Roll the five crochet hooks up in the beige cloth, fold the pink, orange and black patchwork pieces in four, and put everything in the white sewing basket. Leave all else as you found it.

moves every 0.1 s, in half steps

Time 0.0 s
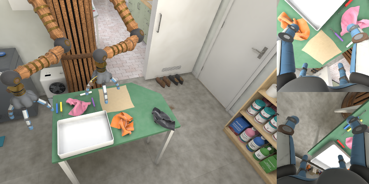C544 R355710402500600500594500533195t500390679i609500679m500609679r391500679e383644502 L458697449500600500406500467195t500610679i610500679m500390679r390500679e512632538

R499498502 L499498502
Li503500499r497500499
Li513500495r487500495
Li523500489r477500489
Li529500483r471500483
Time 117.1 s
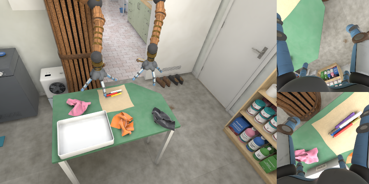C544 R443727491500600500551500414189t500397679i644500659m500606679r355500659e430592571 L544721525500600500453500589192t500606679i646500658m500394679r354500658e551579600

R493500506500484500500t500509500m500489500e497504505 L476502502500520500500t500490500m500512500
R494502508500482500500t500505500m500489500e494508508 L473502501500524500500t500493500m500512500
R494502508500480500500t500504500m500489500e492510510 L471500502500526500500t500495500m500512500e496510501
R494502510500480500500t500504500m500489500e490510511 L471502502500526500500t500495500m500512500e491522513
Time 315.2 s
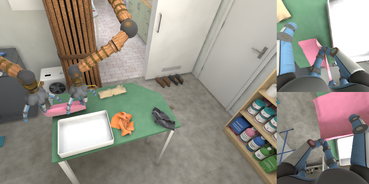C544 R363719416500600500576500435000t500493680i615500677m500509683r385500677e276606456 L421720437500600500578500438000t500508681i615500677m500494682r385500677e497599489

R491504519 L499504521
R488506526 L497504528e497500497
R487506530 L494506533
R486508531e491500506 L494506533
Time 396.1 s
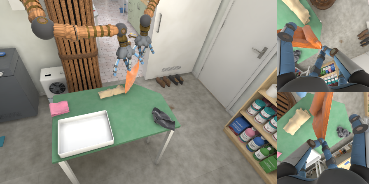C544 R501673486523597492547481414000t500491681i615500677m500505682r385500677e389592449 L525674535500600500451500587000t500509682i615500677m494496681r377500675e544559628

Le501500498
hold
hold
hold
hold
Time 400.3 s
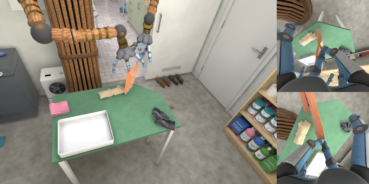C544 R501673485524597500513496401000t500492681i615500677m499505682r385500677e385599450 L525674535488596475584523549000t500510682i615500677m495496681r377500675e545528622

L497498503495532491500
L496498501495532491500
L496498499497534490500
L496498501497534490500
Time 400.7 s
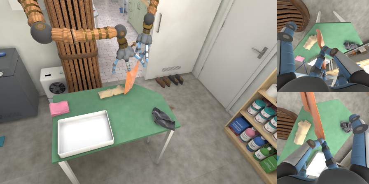C544 R501673485524597499513496401000t500492681i615500677m499505682r385500677e385599450 L525674535489596475595518526000t500510682i615500677m495496681r377500675e546524617

L496498501496532493500
L497498503496532493500e504490478
L497498503495532491500e501504498
L497498503495532491500e501506502
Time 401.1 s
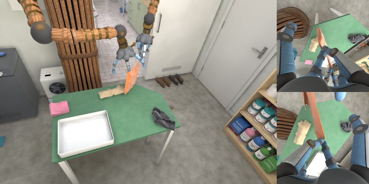C544 R501673485524597500513496401000t500492681i615500677m499505682r385500677e385599450 L525674535488596475599512501000t500510682i615500677m495496681r377500675e547522614

L496498501495532491500
L496498501495532491500e503498489
L496498501497532490500e503502495
L496498501497532490500e503500489
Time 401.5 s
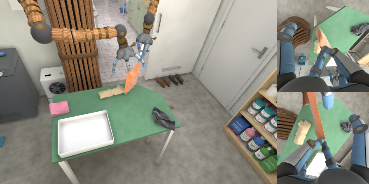C544 R501673485524597499513496401000t500492681i615500677m499505682r385500677e385599450 L525674535489596475597505476000t500509682i615500677m495496681r377500675e547522615

L496498501495534491500e503498489
L496498501495534491500e502500493
L496498501496532493500e504498484
R497498503498496499500 L496498501498532492500e505498486
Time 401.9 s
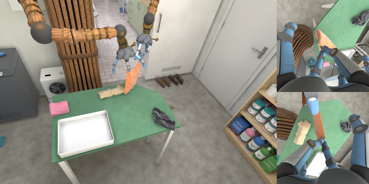C544 R501673485524597500513496401000t500492681i615500677m499505682r385500677e385599450 L525674535489596475589499455000t500509682i615500677m495496681r377500675e547522614

R496498501496492499500 L496498501499532490500e505502486
R496498501496492501500 L494500502501532489500e506504490
R497498503496492501500 L496498501502532491500e504506493
R497500503494490500500 L496498499502532491500
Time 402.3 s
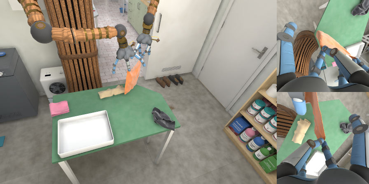C544 R501673485524597498519493402000t500492681i615500677m499505682r385500677e386598450 L525674535489597478573493432000t500509682i615500677m495496681r377500675e547523613

R497498503494490500500 L496498501502530491500e506500484
L494498502500518494500
L494498502499506498500
hold
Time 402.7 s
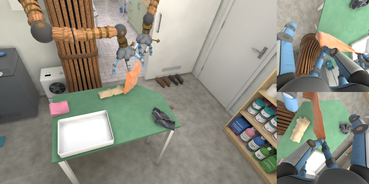C544 R501673485524597497523491403000t500491681i615500677m499505682r385500677e386597450 L525674535490598480562490422000t500509682i615500677m495496681r377500675e548523612

hold
hold
hold
hold
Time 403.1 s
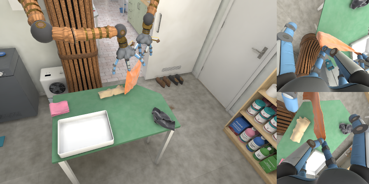C544 R501673485524597497523491403000t500491681i615500677m499505682r385500677e386597450 L525673535490598480562490422000t500509682i615500677m495496681r377500675e548523612

hold
R496498501498496501500 L497498503501514496500e503504495
R496498501496490501500 L496498501502528491500e505508495
R499498502494488502500 L496498499504534491500e507504481
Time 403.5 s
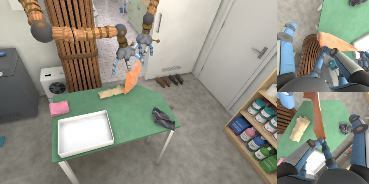C544 R501673485524597496527490404000t500491681i615500677m500505682r385500677e387596450 L525673535491598482554489416000t500509682i615500677m494496681r377500675e548524612

R499498502494488500500 L496498499506532490500e509500473
R496500501494488500500 L496498499508532492500e510504475
R496498501494488502500 L496498499510532491500e510510477
R497498503494486502500 L496498499510530491500e510514475
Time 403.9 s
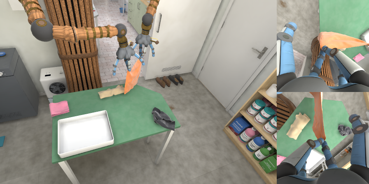C544 R501673485524597494535486408000t500491681i615500677m500505682r385500677e388595449 L525674535494599489531492405000t500509682i615500677m494496681r377500675e550525608

R497498503494486502500 L496498499510530491500e511504464
R497498503494488502500 L496498499511530493500e512494451
R496498501494488502500 L496498499511528493500e510502462
R496498501494490502500 L496498499509520494500e508512483
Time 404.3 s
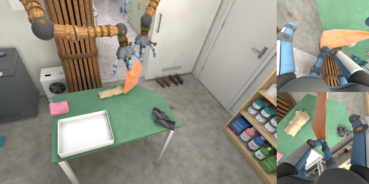C544 R501673486523597492543483412000t500491681i615500677m500505682r385500677e389593449 L525673535498600497511497401000t500509682i615500677m494496681r377500675e552525601

L494498502505512497500e504520499
hold
hold
L499498502499500498500
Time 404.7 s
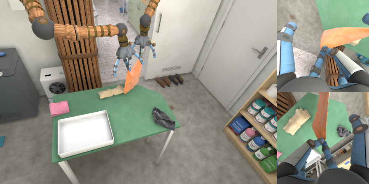C544 R501673485523597491546481413000t500491681i615500677m500505682r385500677e390592449 L525673535500600500503500400000t500510682i615500677m494496681r377500675e552528602

R496498501500498500500
hold
hold
L496498501
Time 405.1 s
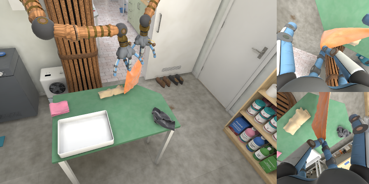C544 R501673485523597491547481414000t500492681i615500677m500505682r385500677e390592449 L525673535500600500503500400000t500509682i615500677m494496681r377500675e552528602

hold
hold
hold
hold
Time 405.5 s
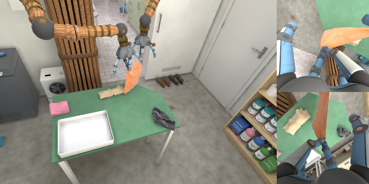C544 R501673486523597491547481414000t500492681i615500677m500505682r385500677e390592449 L525673535500600500503500400000t500509682i615500677m494496681r377500675e552528602

hold
hold
hold
hold
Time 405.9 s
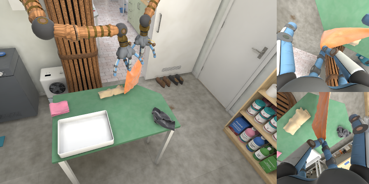C544 R501673486523597491547481414000t500492681i615500677m500505682r385500677e390592449 L525673535500600500503500400000t500509682i615500677m494496681r377500675e552528602

hold
R498502501 L498502501
R499506498 L500506500
R501514496498500499500 L501510498
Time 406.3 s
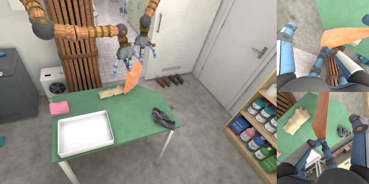C544 R502674485523597491547481414000t500492681i615500677m500505682r385500677e390593450 L525675534500600500503500400000t500509682i615500677m494496681r377500675e552528601

R505520495 L505514497500498500500
R507522494497502497500 L507516494
R506522492 L507518494500498500500
R504524491497500497500 L507518494500496500500
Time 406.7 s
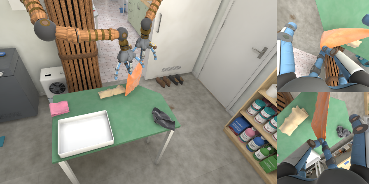C544 R504679483524596489546479414000t500491681i615500677m500505682r385500677e390595451 L527679533500600500505500400000t500510682i615500677m494496681r377500675e553532600

R506524492e511504510 L507518494
R509522494497500497500 L511518495499498498500
R512518492497500497500 L513516494499496498500
R515516494497500495500 L517514493500496500500
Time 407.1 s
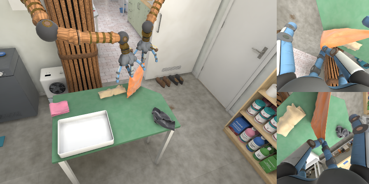C544 R507684481526596488546476414000t500491681i615500677m500505682r385500677e392596453 L531683531500600500508500400000t500509682i615500677m494496681r377500675e554536599

R516514491497500495500 L518514491500496500500
R516516491497500495500 L518516491500496500500
R518514491497500495500 L518516491499496498500
R518514491497500495500 L518514491499496498500
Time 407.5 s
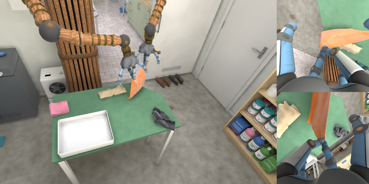C544 R511688479529595486545473415000t500491681i615500677m500505682r385500677e393598455 L535686529500600500510500401000t500509682i615500677m494496681r377500675e555539597

R518514491498500492500 L519514493500496500500
R517516493498500492500 L519514493500496500500
R516516491497500495500 L518514491500496500500
R516516491497500495500e519502516 L518516491499496498500
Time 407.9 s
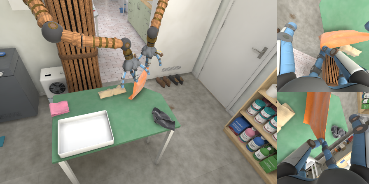C544 R515692477533593484544470415000t500491681i615500677m500505682r385500677e395600458 L540690527500600500514500401000t500509682i615500677m494496681r377500675e555541595

R520518490497500495500e519500518 L520520490499496498500
R520520490497500495500 L520520490500496500500
R518522491498500494500 L520522490498496501500
R518522491498500494500 L520522490498496499500
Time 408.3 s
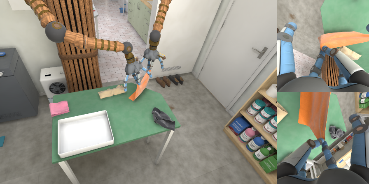C544 R521697474536592483543467416000t500491681i615500677m500505682r385500677e398602461 L545696524500600500517500401000t500509682i615500677m494496681r377500675e556546593

R518522491497500495500 L520522490499496498500e501540504
R520522490496500493500e513508517 L522522490e498552515
R520522490e522506527 L523522492500496500500e498546507
R521520492497500495500e523506533 L521520492
